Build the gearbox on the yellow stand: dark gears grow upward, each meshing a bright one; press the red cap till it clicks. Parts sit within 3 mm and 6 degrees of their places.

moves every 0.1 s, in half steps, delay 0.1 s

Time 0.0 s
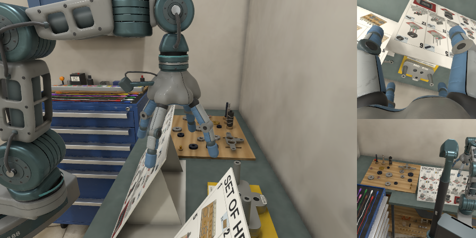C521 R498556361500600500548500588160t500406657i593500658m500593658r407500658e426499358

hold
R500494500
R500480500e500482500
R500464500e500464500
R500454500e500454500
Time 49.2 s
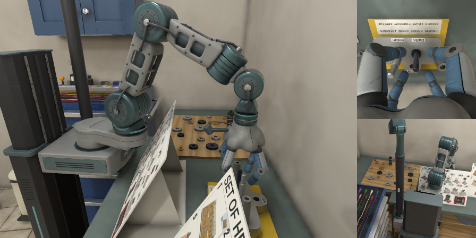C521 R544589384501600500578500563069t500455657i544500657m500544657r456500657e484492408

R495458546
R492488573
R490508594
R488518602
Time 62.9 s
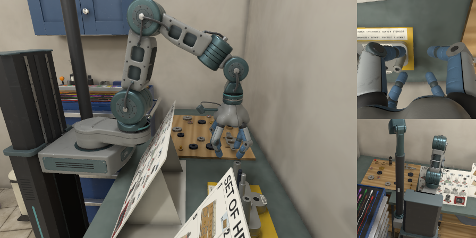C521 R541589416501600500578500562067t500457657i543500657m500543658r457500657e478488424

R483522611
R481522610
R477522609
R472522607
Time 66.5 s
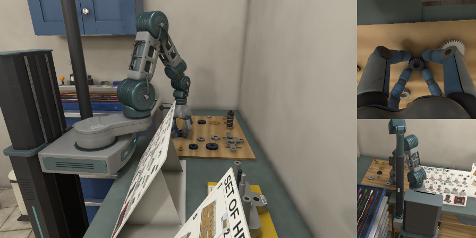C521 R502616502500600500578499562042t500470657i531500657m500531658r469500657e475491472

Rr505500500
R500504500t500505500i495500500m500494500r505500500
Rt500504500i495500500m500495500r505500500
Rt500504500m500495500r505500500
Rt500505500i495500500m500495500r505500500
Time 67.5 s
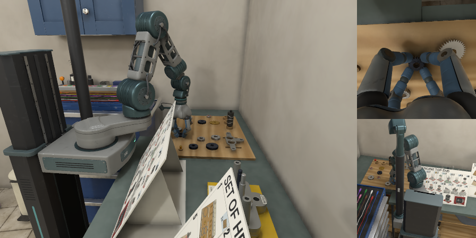C521 R503616502501600500578499562027t500477657i524500657m500523657r478500657e475491472

R500484498t500513494i480500490r520500490
R508468488
R519456474
R531448453
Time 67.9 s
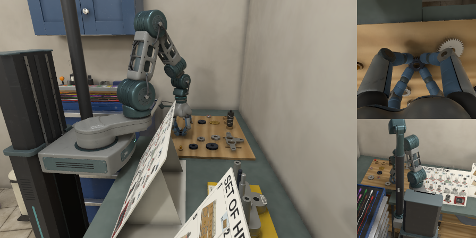C521 R503612500501600500578499562025t500478656i523500656m500522657r478500656e472489467

R542446435
R547446419
R546448413
R544448412
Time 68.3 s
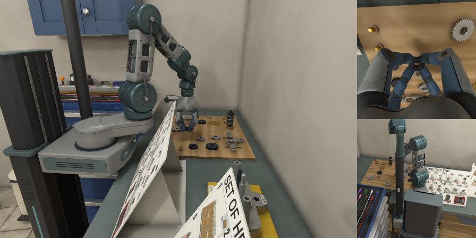C521 R512600486501600501578499562025t500478656i523500656m500522657r478500656e468487451

R542446412
R539446411
R535446408498500500500
R533448408
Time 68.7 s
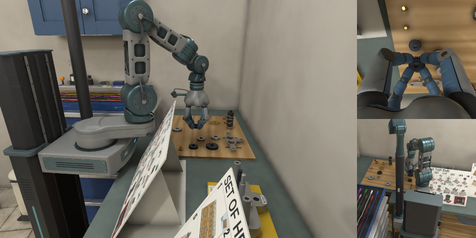C521 R521589466501600501578499562025t500478656i523500656m500522657r478500656e463487439

R530450406
R530460402
R531478398
R530496394
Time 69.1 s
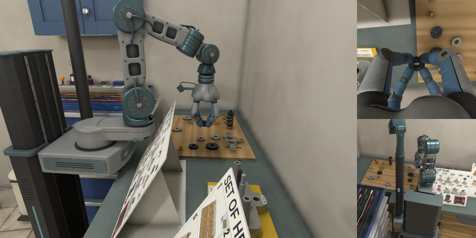C521 R527579446500600500578499562025t500478656i523500656m500522657r478500656e462487431

R530504392
R528506393
R528506393
R530508392
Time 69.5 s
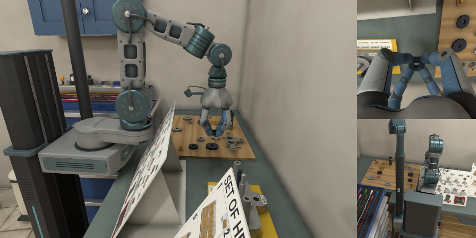C521 R533580423500600500578500562025t500478656i523500656m500522657r478500656e468487424

R529508390
R530506392
R530506396
R528508407
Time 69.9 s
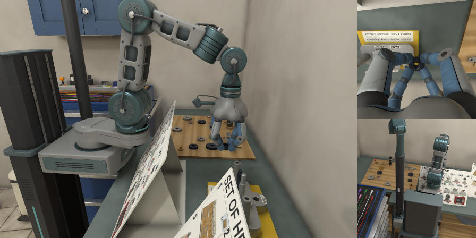C521 R539581399500600500578500562025t500478656i523500656m500522657r478500656e476489414

R523510422
R517510444
R512510467
R507510484
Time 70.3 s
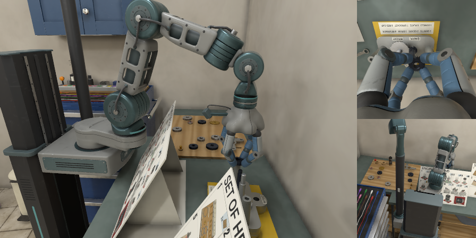C521 R544584384500600500578500562025t500478656i523500656m500522657r478500656e482491407

hold
hold
hold
hold
hold
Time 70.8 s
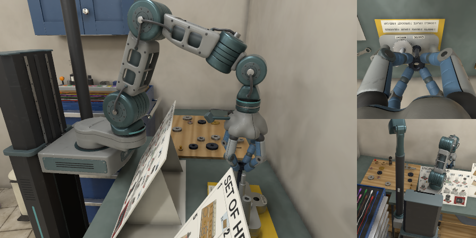C521 R544585383500600500578500562025t500478656i523500656m500522657r478500656e482491407

R500504502
R500510502
R500514502
R500520500
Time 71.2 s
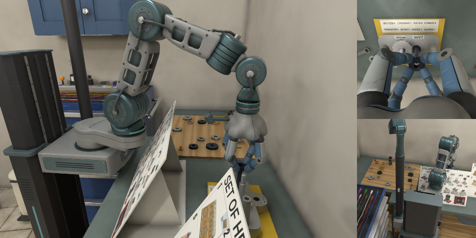C521 R544587383500600500578500562025t500478656i523500656m500522657r478500656e483492407

R500530500
R500540500
R500548500
R500554500
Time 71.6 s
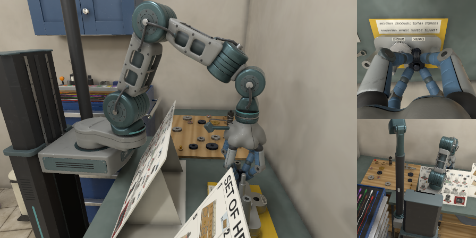C521 R544595383500600500578500562025t500478656i523500656m500522657r478500656e486493405

R500548500
R500536500
R500522500
R500512500
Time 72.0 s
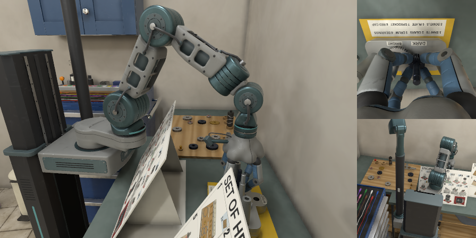C521 R545603383500600500578500562025t500478656i523500656m500522657r478500656e490495404

hold
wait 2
Rt500506498i490500496m500489495r510500496
R500496500t500501500i500500501m500501500r499500500
R500488500t500498500i502500500m500502500r498500500
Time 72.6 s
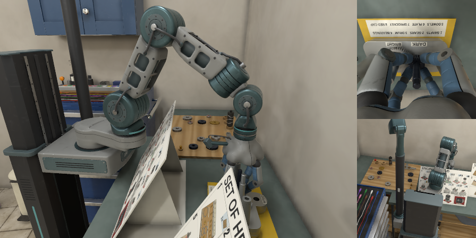C521 R545604383500600500578500562026t500477657i523500657m500522657r478500657e490496404

R500476500t500496500i504500500m500504500r496500500
R498456502t500489500i511500500m500511500r489500500
R499436504t500482500i518500500m500519500r480500500
R498426513i515500500m500516500r484500500
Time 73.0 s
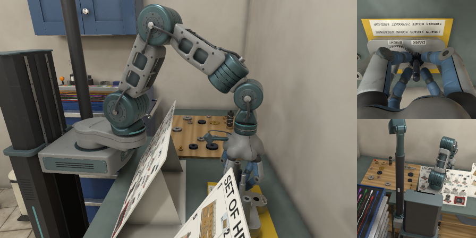C521 R544597383501600500578500562041t500469657i530500657m500530657r471500657e486493406

R495428525t500491500
R491450549r496500500
R487474570
R485490591
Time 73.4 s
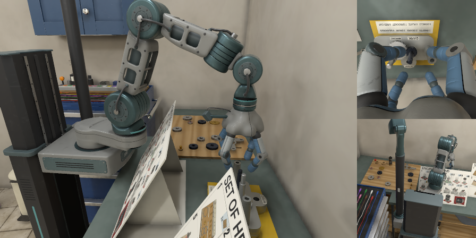C521 R543584391501600500578500562066t500457657i542500657m500543657r458500657e479490412

R481498602
R480502606
R480502606
R481502608
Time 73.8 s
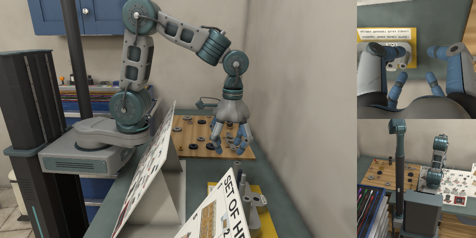C521 R539584413501600499578500562066t500457657i543500657m500543657r457500657e473488422

R481502608
R481502608
R480502606
R480506606
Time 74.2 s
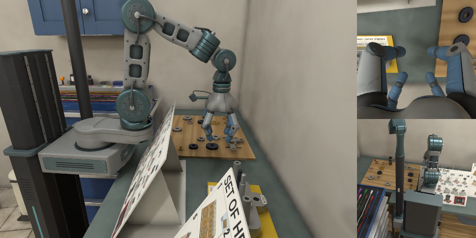C521 R535584436501600499578500562066t500457657i543500657m500543657r457500657e470487431

R480510606
R480516606
R480520606
R482522605
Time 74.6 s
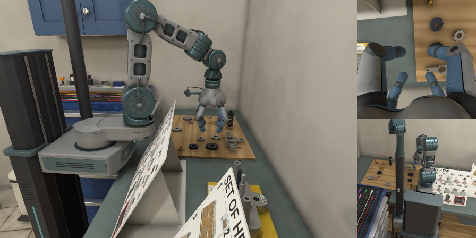C521 R531587459500600499578500562066t500457657i543500657m500543657r457500657e471487440

R482520604
R480520604
R480522604
R480522606
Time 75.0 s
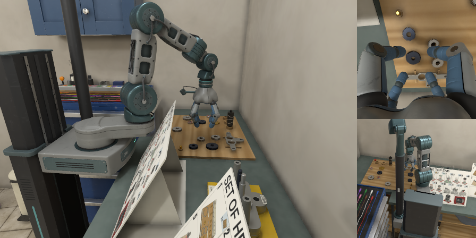C521 R527591481500600499578500562066t500457657i543500657m500543657r457500657e475488452

R482522605
R480520604
R480520604
R482522604
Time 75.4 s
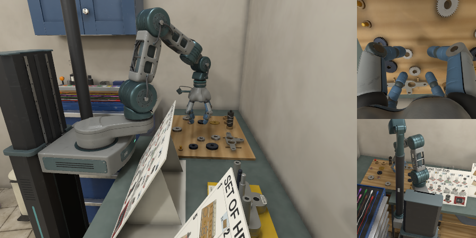C521 R523596504500600499578500562067t500457657i543500657m500543657r457500657e478491467

R482522604
R482522604
R480520606
R480522606
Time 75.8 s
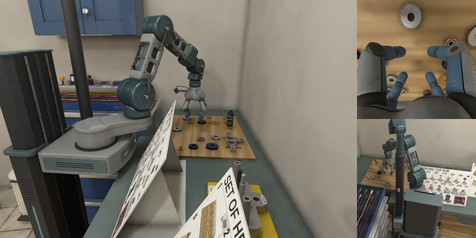C521 R519601526500600499578500562067t500457657i543500657m500543657r457500657e480497483

R482522604
R481522602
R481520600
R483520589
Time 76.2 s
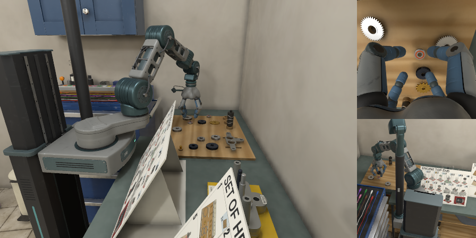C521 R515605549500600499578501562067t500457657i543500657m500543657r457500657e480506500

R487520570
R492518544
R497514525
R500508510
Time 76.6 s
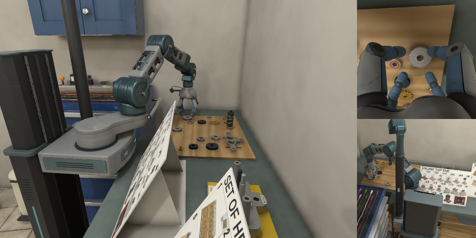C521 R513610562500600499578500562067t500457657i543500657m500543657r457500657e480512508

hold
hold
hold
R498514500
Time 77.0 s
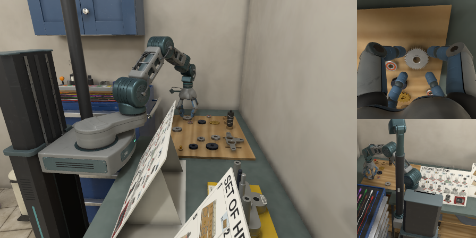C521 R513610563500600500578500562067t500457657i543500657m500543657r457500657e480512508

R498528500
R498530500
R500524500
R500512498
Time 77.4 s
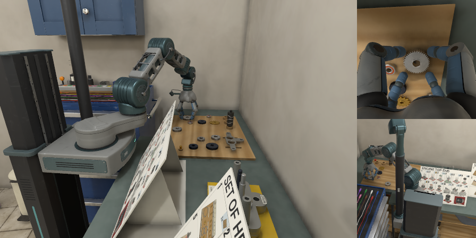C521 R513615563500600500578500562067t500457657i543500657m500543657r457500657e480515509

hold
hold
hold
R500502500t500504500i496500500m500496500r504500500
hold
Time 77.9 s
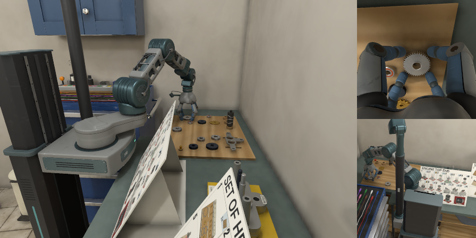C521 R513616563500600500578500562066t500458657i542500657m500543657r458500657e481515509

Rm500496500
Rt500504500i496500500m500496500r504500500
Ri496500500m500496500r504500500
Rt500504500i496500500m500496500
Rt500504500i496500500m500496500r504500500
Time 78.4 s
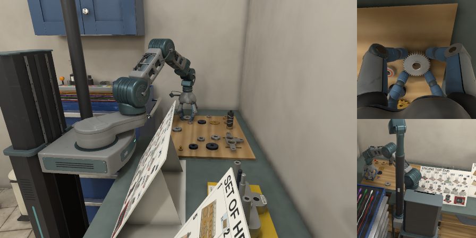C521 R513616563500600500578500562055t500464657i538500657m500537657r463500657e481515509

Ri496500500m500501500r504500500
Rt500498500i496500500m500501500r499500500
Rt500502500i496500499m500495499r504500499
R502490498t500508498i488500496m500486496r513500496
R502476491t500514495i480500492m500478492r521500492
R505462475t500514495i479500492m500478492r522500492
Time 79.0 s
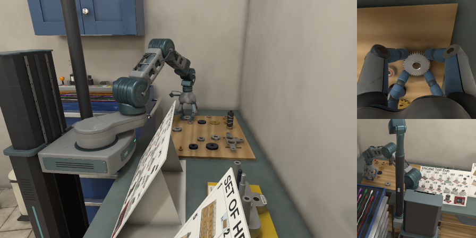C521 R513615563500600500578500562051t500466657i535500657m500536657r465500657e480514508

R507456454
R512460426
R516466405
R518470395
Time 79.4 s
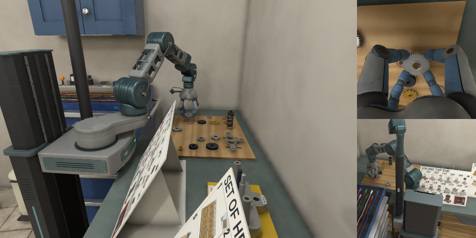C521 R515607551501600500578499562050t500467657i534500657m500535657r465500657e480504497

R518472393
R517472391
R519470390
R519470390
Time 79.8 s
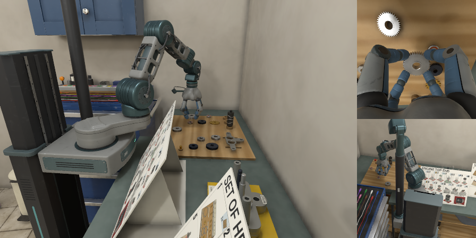C521 R519601528501600501578499562050t500467657i534500657m500535657r465500657e479495479

R518472393
R518472393
R518470393
R517470391e479484433
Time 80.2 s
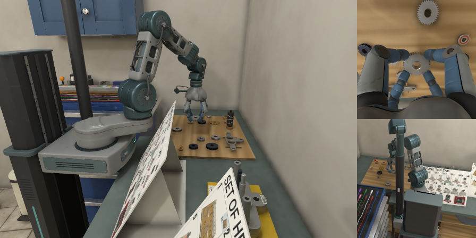C521 R522595504501600501578499562050t500467657i534500657m500535657r465500657e476490462

R518472393
R518472393
R519470390
R519470390
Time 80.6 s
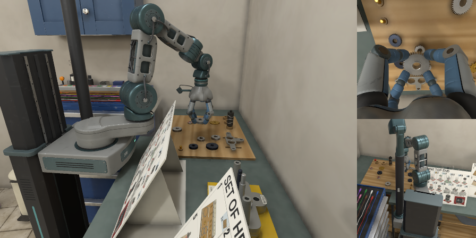C521 R526589481501600500578499562050t500467657i534500657m500535657r465500657e471487448

R518472393
R519472392
R519472392
R517478391
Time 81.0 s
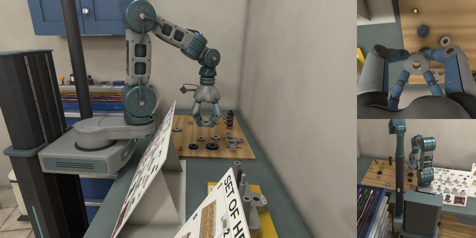C521 R530584458500600500578499562050t500467657i534500657m500535657r465500657e467487437

R517484391
R519490390
R519494390
R519496388
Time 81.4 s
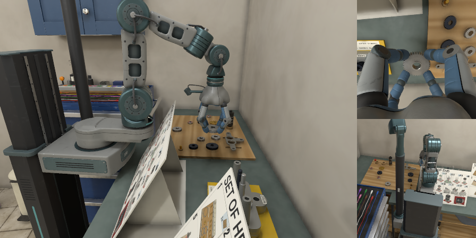C521 R533581434500600500578500562050t500467657i534500657m500535657r465500657e467487428

R519494388
R519494388
R519496390
R519496390
